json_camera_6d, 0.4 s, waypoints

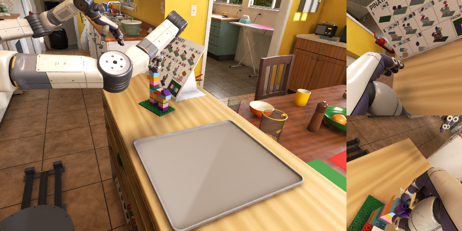R -86 -207 960, -5 86 51, -70 -40 60, 15, tips 15 26 124, 15 68 125, 7 44 71, -10 41 63, -22 39 57. L -301 -348 1075, -4 87 50, -69 33 -64, 96, tips 15 12 123, 21 -106 124, 4 -106 125, -13 -107 122, -28 -104 102. Camera 495, 4 -87 -50
{"right": {"position": [-0.086, -0.207, 0.960], "rotation": [-0.714, 0.323, -0.621, -0.698, -0.396, 0.597], "gripper": 0.015, "thumb": [0.015, 0.026, 0.124], "index": [0.015, 0.068, 0.125], "middle": [0.007, 0.044, 0.071], "ring": [-0.010, 0.041, 0.063], "little": [-0.022, 0.039, 0.057]}, "left": {"position": [-0.301, -0.348, 1.075], "rotation": [0.722, 0.372, -0.584, -0.691, 0.334, -0.641], "gripper": 0.096, "thumb": [0.015, 0.012, 0.123], "index": [0.021, -0.106, 0.124], "middle": [0.004, -0.106, 0.125], "ring": [-0.013, -0.107, 0.122], "little": [-0.028, -0.104, 0.102]}}

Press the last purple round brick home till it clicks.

{"right": {"position": [-0.081, -0.225, 0.946], "rotation": [-0.714, 0.324, -0.620, -0.698, -0.388, 0.601], "gripper": 0.015, "thumb": [0.015, 0.026, 0.124], "index": [0.015, 0.068, 0.125], "middle": [0.006, 0.043, 0.074], "ring": [-0.010, 0.041, 0.065], "little": [-0.021, 0.039, 0.059]}, "left": {"position": [-0.302, -0.348, 1.075], "rotation": [0.721, 0.372, -0.584, -0.691, 0.334, -0.641], "gripper": 0.096, "thumb": [0.015, 0.012, 0.123], "index": [0.021, -0.106, 0.124], "middle": [0.004, -0.106, 0.125], "ring": [-0.013, -0.107, 0.122], "little": [-0.028, -0.104, 0.102]}}
